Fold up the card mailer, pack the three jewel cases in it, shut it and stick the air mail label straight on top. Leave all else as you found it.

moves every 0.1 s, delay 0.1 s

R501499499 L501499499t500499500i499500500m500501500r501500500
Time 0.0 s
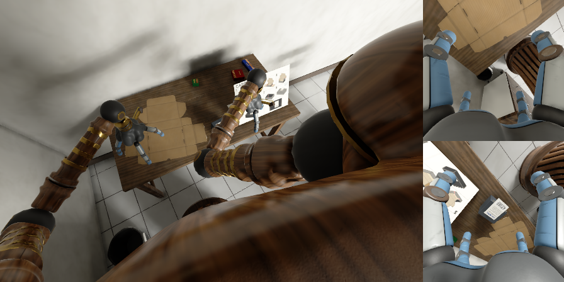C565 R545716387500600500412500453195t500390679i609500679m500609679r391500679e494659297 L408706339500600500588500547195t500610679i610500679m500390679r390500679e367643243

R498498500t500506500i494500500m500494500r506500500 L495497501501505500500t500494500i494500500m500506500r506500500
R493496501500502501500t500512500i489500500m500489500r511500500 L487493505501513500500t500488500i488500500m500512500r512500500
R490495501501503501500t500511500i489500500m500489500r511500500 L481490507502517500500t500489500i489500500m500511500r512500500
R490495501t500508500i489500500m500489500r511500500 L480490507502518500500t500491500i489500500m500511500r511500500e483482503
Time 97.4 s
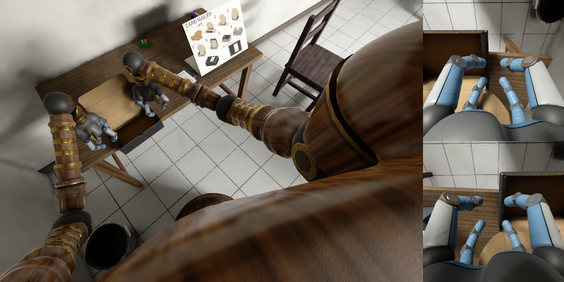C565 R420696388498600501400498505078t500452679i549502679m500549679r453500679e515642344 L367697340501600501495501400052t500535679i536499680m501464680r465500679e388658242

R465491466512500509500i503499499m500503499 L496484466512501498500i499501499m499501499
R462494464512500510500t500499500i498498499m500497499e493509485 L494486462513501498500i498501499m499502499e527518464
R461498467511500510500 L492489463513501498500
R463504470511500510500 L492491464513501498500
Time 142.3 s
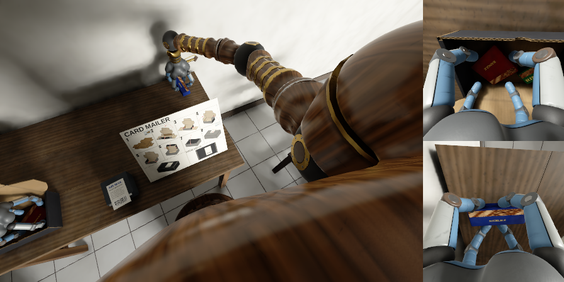C565 R452706436500600501469501405054t500461676i535492674m491535675r466513674e530609372 L304705253506599511467512406097t500559679i558500678m500442678r442500679e347596160

R504458493499508500500t499516492i481525489m523482490r518470490e515486507 L502468491
R504453489499511500500t499516493i481525490m524482491r517470491e516484507 L502468489
R505451487499514500500t499515493m525482490r516470491e517484506 L502467488
R506451486499515500500e515485506 L502475490
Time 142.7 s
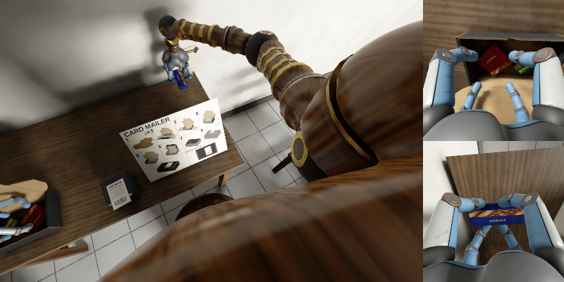C565 R453687432500600501456501410055t500461676i535492674m491535675r466513674e539602376 L305692249506599511467512406097t500559679i558500678m500442678r442500679e347588154

R506451486499515500500e512484506 L501488495
R506452484499516500500e511485505
R506453482499516500500e511486504
R507456478498517500500t499516493m526482490e511488503
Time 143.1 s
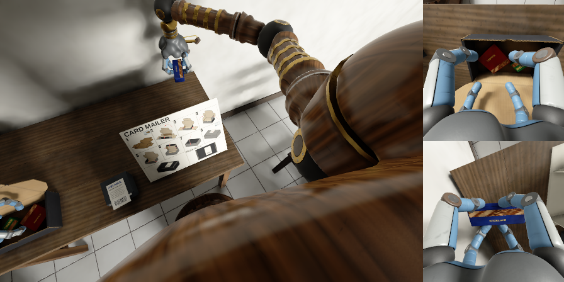C565 R455666426500600502436501423055t500461676i536492675m491535675r466513674e548595378 L304687247506599511467512406097t500559679i558500678m500442678r442500679e348584152

R508459474498517500500e511490502
R510463470499517500500e511493501
R509467467499517500500e510496500
R509471465499517500500t499516492e511488502
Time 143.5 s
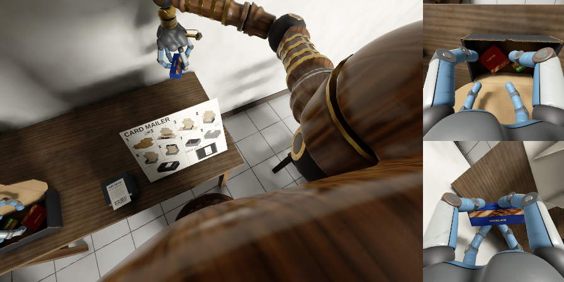C565 R458649414500600502418501443055t500461676i536492675m492535675r466513674e556592379 L305687247506599511467512406097t500559679i558500678m500442678r442500679e348584152

R509473463498518500500e513477504
R510473463498518499500t499516492e514467505
R511474463498517499500t499516493e510470504
R509480471498513500500t499517492i480525489m526481489r517470491e508479502
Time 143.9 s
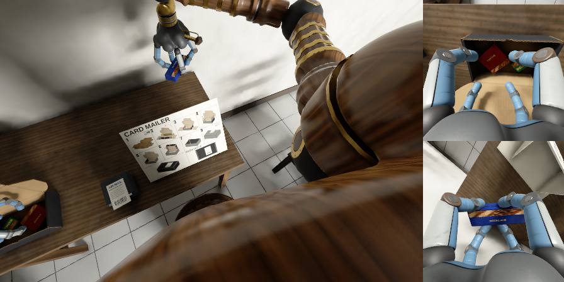C565 R462637398500600502406501467055t500461676i536492675m492535675r466513674e563582380 L304687247506599511467512406097t500559679i558500678m500442678r442500679e348584152

R505491486t499518492i479526489m526480489e502490501
R502498497t499517492
R501500500499500500500t499517492i480526489
Rt499517492
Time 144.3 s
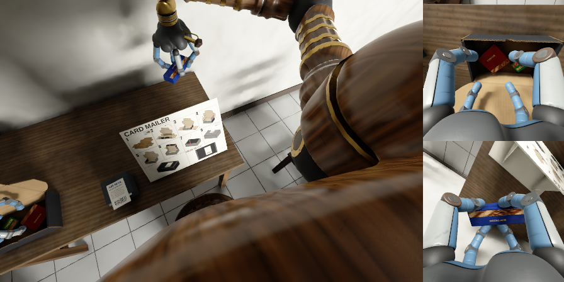C565 R463633392500600500403500475055t500461676i536492675m492535675r466513674e566577381 L304687248506599511467512406097t500559679i558500678m500442678r442500679e347584152

Rt499517492
Rt498517492 B500501500
Rt498517492r518469491 B498504500
Rt498517491 B497509500
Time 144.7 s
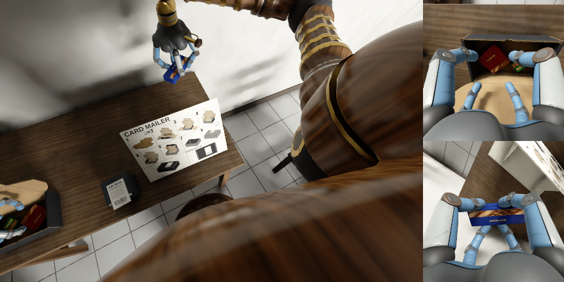C565 R463634392500600500403500475055t500461676i536492675m492535675r466513674e566577380 L304687247506599511467512406097t500559679i558500678m500442678r442500679e348584152

Rt498517491 B495514500
Rt498517492 B493519501
Rt498519491i479526488m526479488r519469489 B492524501
R500498498t498520490i478527487m527478487r520468488 B491528501
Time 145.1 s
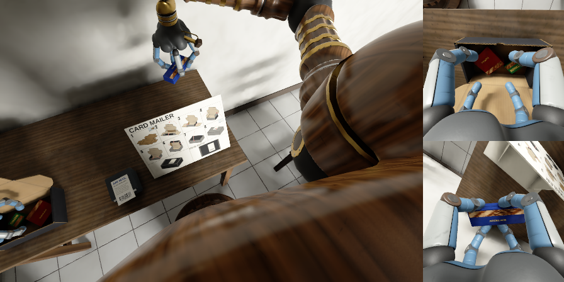C565 R463634392500600500403500475055t500461675i536492675m492535675r466513674e567577381 L304687247506599511467512406097t500559679i558500678m500442678r442500679e348584153

Rt498520490 B489532500
Rt498519491 B487536501
Rt498519491i477527487m527477487r520468489 B486540501
Rt498520491 B485543501
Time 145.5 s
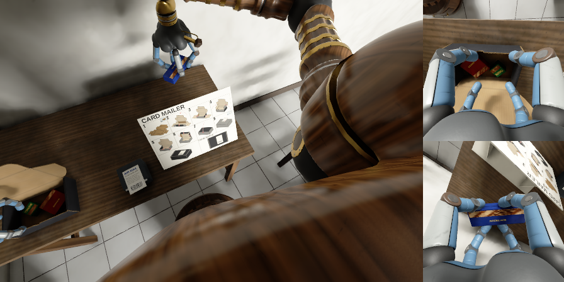C565 R463633392500600500403500475055t500461675i536492675m492535675r467513674e567577382 L304687247506599511467512406097t500559679i558500678m500442678r442500679e349584154

Rt498520490r521468488 B484547501
Rt498520490i478527487 B483550501
Rt498519490 B482553501
Rt498519490 B482555501
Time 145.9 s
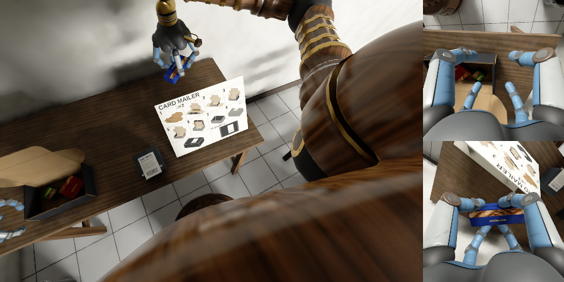C565 R463633392500600500403500475055t500461675i536492675m492535675r467513674e568577383 L304687247506599511467512406097t500559679i558500678m500442678r442500679e350584154

Rt498520490 B481557502
Rt498520490i477527487m527477486 B480558502
Rt498521490m527476486r522467488 B479560501
Rt498520490 B479561501
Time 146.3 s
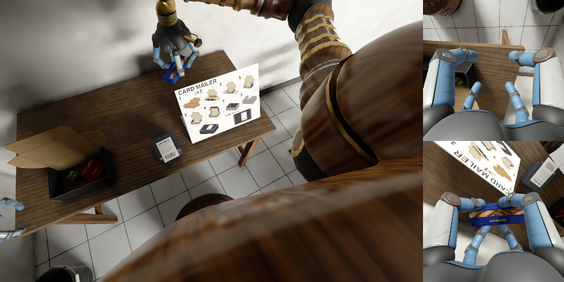C565 R463633392500600500403500475055t500461675i536492675m492535675r467513674e568577383 L304687247506599511467512406097t500559679i558500678m500442678r442500679e350584155

Rt498520490 B479561502
Rt498520490 B479561502
Rt498520490 B479562501
Rt498520490 B479562501
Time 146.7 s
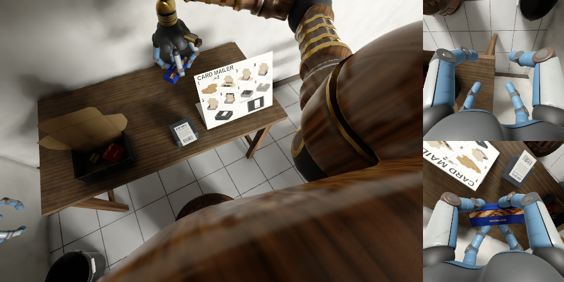C565 R463633392500600500403500475055t500461675i536492675m492535675r467513674e569577383 L304687247506599511467512406097t500559679i558500678m500442678r442500679e350584155

Rt498520490 B479560501
Rt498520490 B480558502
Rt498520490 B480557502
Rt498520490 B481555501
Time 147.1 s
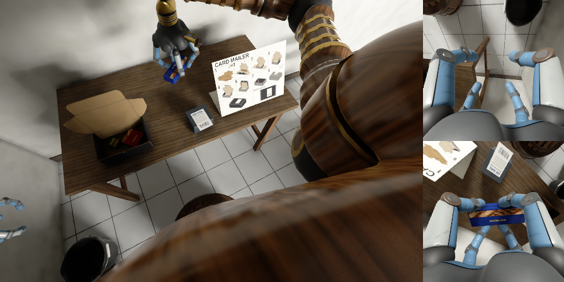C565 R463633392500600500403500475055t500461675i536492675m492535675r467513674e569577383 L305687248506599511467512406097t500559679i558500678m500442678r442500679e350584155

Rt498520490 B482553501
Rt498520490 B483550501
Rt498520490 B484547501
Rt498520490 B485544501
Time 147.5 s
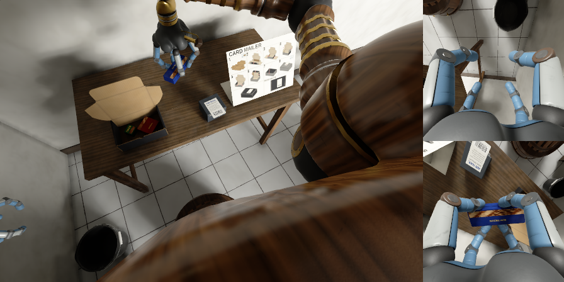C565 R463633392500600500403500475055t500461675i536492675m492535675r467513674e568577383 L305687248506599511467512407097t500559679i558500678m500442678r442500679e350584155

Rt498520490 B486541501
Rt498520490 B487537501
Rt498520491 B489532501
Rt498520491 B490528500
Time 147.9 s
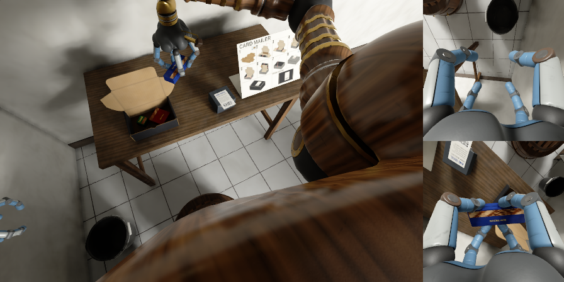C565 R463633392500600500403500475055t500461675i536492675m492535675r467513674e568577382 L305687248506599511467512407097t500559679i558500678m500442678r442500679e349584154

Rt498520490r521468488 B492524500
Rt498520490m527477486 B494519501
Rt498519490 B495515501
Rt498519491m527477487 B496510500
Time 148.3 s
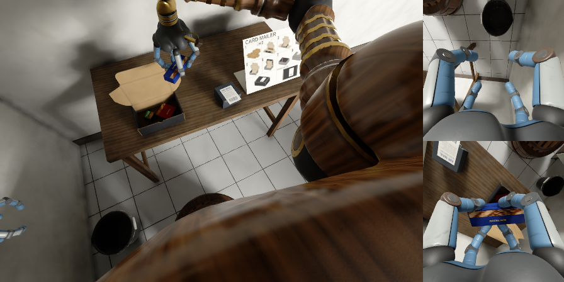C565 R463633393500600500403500475055t500461675i536492675m492535675r467513674e567577382 L305687248506599511467512407097t500559679i558500678m500442678r442500679e349584154

Rt498519491i478527487 B498505500
Rt498520490i477527487m527477486
Rt498520490
Rt498520490
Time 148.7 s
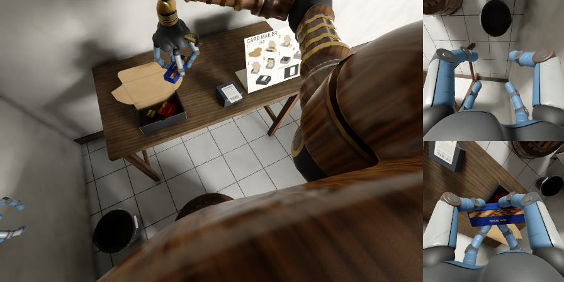C565 R463633392500600500403500475055t500461675i536492675m492535675r467513674e566577381 L305687248506599511467512407097t500559679i558500678m500442678r442500679e348584153

Rt498520491
Rt498520491
Rt498519491
Rt498519490
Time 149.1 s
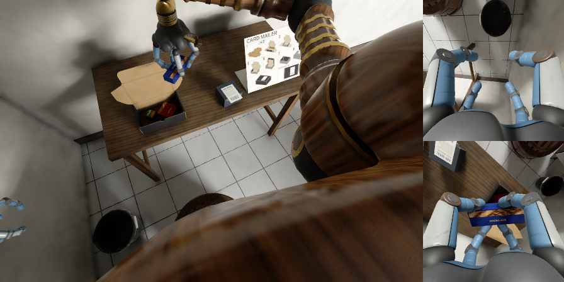C565 R463633392500600500403500475055t500461675i536492675m492535675r467513674e566577380 L304687247506599511467512406097t500559679i558500678m500442678r442500679e348584152

Rt498519490i478527487m527478487
Rt498519490
Rt498519491m527477487
R498506499500504500500t498520491i477527487 L505497511500502500500t500506500i506500500m500494500r494500500
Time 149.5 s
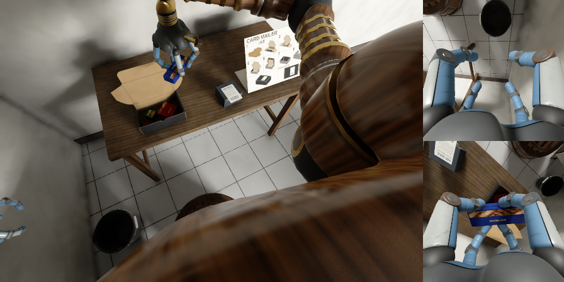C565 R463633392500600500403500475055t500461675i536492675m492535675r467513674e566577380 L304687247506599511467512406097t500559679i558500678m500442678r442500679e348584152

R491519498500512500500t498520490i476527486m527476486 L512494531501505499500
R486528498500517500500t498520490 L517493545501507498500
R485531498500518501500t498520490i477527487 L518492550500508498500e479501538
R485530499501518501500t498520491 L518491550500508499500e480499539
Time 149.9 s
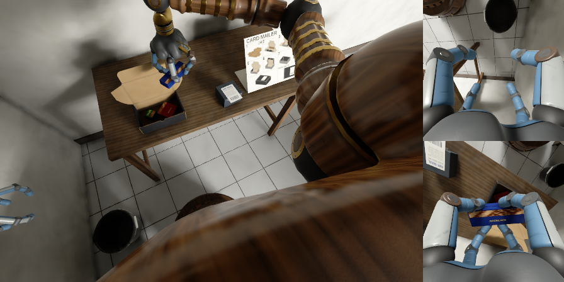C565 R458643392501600500400501494055t500461675i536492675m492535675r467513674e562582381 L310685262509599511460514410108t500564679i564500678m500436678r436500678e343585160

R486529498501517500500t498520491 L519491548501508499500e483503539
R486529497500517500500t498520491m527477487 L519491547502508498500e485503539
R485531496500518501500t498520490 L518492547502508498500e486503541
R485532497501517501500t498519490i478527487 L518492548502508498500e487503544
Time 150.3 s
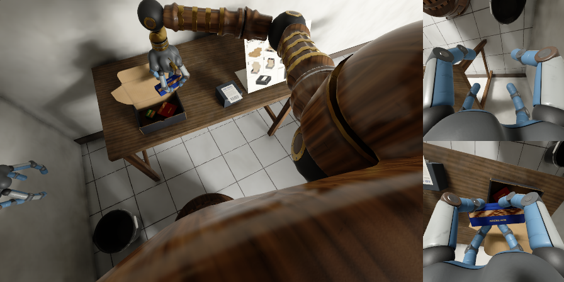C565 R451657391501600500402501522055t500461676i536492675m492535675r467513674e555590379 L318682284513599511449516416108t500564679i564500678m500436678r436500678e336585176

R485534499501515501500t498519491m526478487r520468489 L518492549502508498500
R485533499500511501500t498519491i478527488e483518495 L518491549502508499500
R487531499500507501500t498519491e484514496 L519492548502508498500
R489528499501504501500t498519491 L519491548502508498500
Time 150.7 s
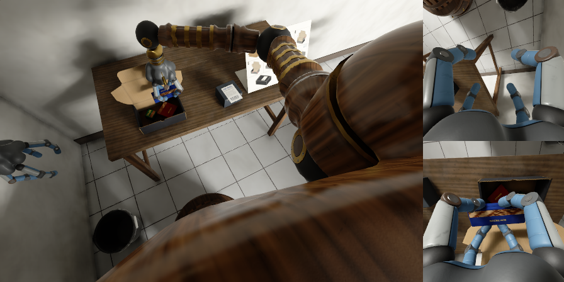C565 R444672390500600499409501542055t500461675i536492675m492535675r467513674e548599377 L326678306517598511439519423108t500564679i564500678m500436678r436500678e331586195

R490528499t498519491 L518491547502508499500
R489528500t498519491 L518491548502508499500e499500548
R489528500t498519491 L518492548502508499500e501499550
R492522499t498519491 L518492549503508499500e504502549
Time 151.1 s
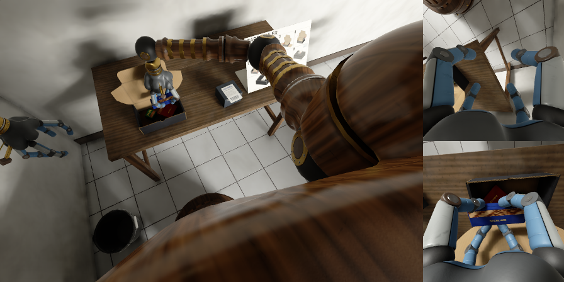C565 R438685390500600500410500544055t500461675i536492675m492535675r467513674e542605375 L333675328521597510430523432108t500564679i564500678m500436678r436500678e329586215

R497509500t498519491 L518492548503507498500e506502548
Rt498519491 L519491547503507498500
Rt498519491 L519490548503507499500
Rt498519491 L519491548503508499500
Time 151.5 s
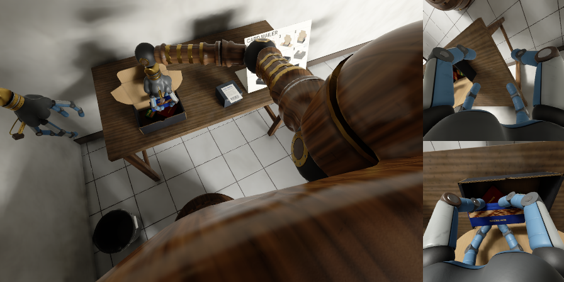C565 R436689390500600500410500544055t500461675i536492675m492535675r467513674e539607373 L341672349526596511424527442109t500564679i564500678m500436678r436500678e332586236

Rt498519491 L518492548503508499500e517499552
Rt498519491 L518493548503507499500e520498552
Rt498519491 L518492548503507499500e524499552
R502499499t498519491 L518492547503507499500e528499553
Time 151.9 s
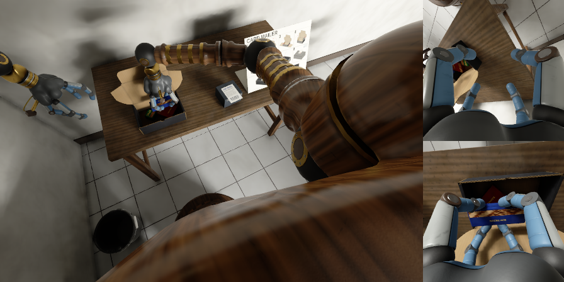C565 R436690390500600500410500544055t500461675i536492675m492535675r467513674e539607373 L349669371530595511418531452109t500564679i564500678m500436678r436500678e338586258

Rt498519491 L519491548504507499500e532499555
Rt498519491 L515493536503506500500e528498543
Rt498519491 L508496515
R501498499500501500500t498519491 L501498501
